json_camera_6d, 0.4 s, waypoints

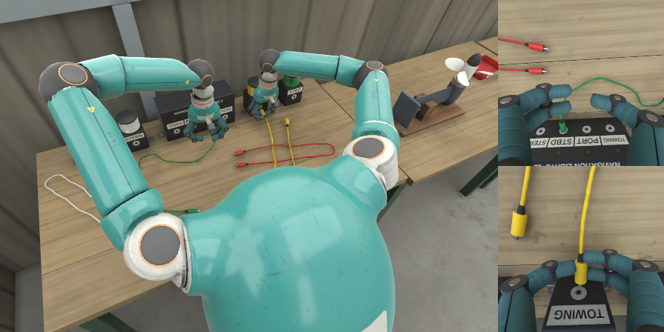R 53 -184 1121, -5 59 81, -90 33 -30, 7, tips 0 -13 128, 12 10 130, -12 12 130. L -129 -83 933, -3 61 79, -95 24 -21, 22, tips 0 20 130, 12 -19 131, -12 -19 131. Base. Camera 1614, 2 -62 -79
{"right": {"position": [0.053, -0.184, 1.121], "rotation": [0.442, 0.737, -0.511, -0.895, 0.330, -0.300], "gripper": 0.007, "thumb": [0.000, -0.013, 0.128], "index": [0.012, 0.010, 0.130], "middle": [-0.012, 0.012, 0.130]}, "left": {"position": [-0.129, -0.083, 0.933], "rotation": [0.318, 0.753, -0.576, -0.948, 0.236, -0.214], "gripper": 0.022, "thumb": [0.000, 0.020, 0.130], "index": [0.012, -0.019, 0.131], "middle": [-0.012, -0.019, 0.131]}, "base": [0.000, 0.000, 0.000]}

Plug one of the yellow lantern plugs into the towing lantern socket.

{"right": {"position": [0.053, -0.192, 1.128], "rotation": [0.470, 0.731, -0.495, -0.881, 0.352, -0.316], "gripper": 0.000, "thumb": [0.000, -0.005, 0.124], "index": [0.012, 0.001, 0.126], "middle": [-0.012, 0.003, 0.126]}, "left": {"position": [-0.129, -0.083, 0.933], "rotation": [0.318, 0.753, -0.576, -0.948, 0.236, -0.214], "gripper": 0.022, "thumb": [0.000, 0.020, 0.130], "index": [0.012, -0.019, 0.130], "middle": [-0.012, -0.019, 0.130]}, "base": [0.000, 0.000, 0.000]}
